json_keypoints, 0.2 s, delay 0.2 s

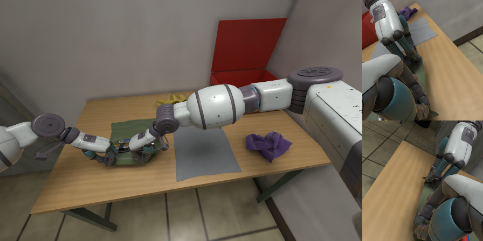R 558 76 856, -5 1 -100, 24 97 0, 0, tips 22 53 151, 30 69 154, 6 68 154. L 577 241 855, -7 1 -100, -3 100 1, 0, tips 21 -53 151, 29 -69 154, 6 -66 153. Base. Head -12 45. Camera 205 -17 1422, 69 -15 -71, -21 -98 0
{"right": {"points": [564.7, 74.9, 975.4, 555.8, 66.5, 855.6, 560.5, 85.9, 855.6], "thumb": [22.3, 53.0, 150.9], "index": [30.2, 69.5, 153.8], "middle": [5.7, 68.4, 153.6]}, "left": {"points": [585.8, 240.1, 974.7, 577.2, 250.9, 855.1, 577.7, 230.9, 854.9], "thumb": [20.6, -53.3, 150.5], "index": [28.7, -69.0, 153.7], "middle": [6.2, -65.6, 152.6]}, "base": [0.0, 0.0, 0.000], "head": [-0.211, 0.786]}

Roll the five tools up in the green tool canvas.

{"right": {"points": [616.7, 69.9, 999.5, 588.9, 61.1, 882.6, 593.3, 80.6, 881.8], "thumb": [24.4, 74.0, 141.7], "index": [29.2, 52.5, 146.7], "middle": [6.6, 61.4, 150.1]}, "left": {"points": [639.9, 235.0, 999.9, 612.6, 246.2, 883.2, 613.1, 226.2, 882.8], "thumb": [25.0, -74.0, 141.3], "index": [28.7, -52.0, 146.5], "middle": [6.5, -60.7, 150.4]}}
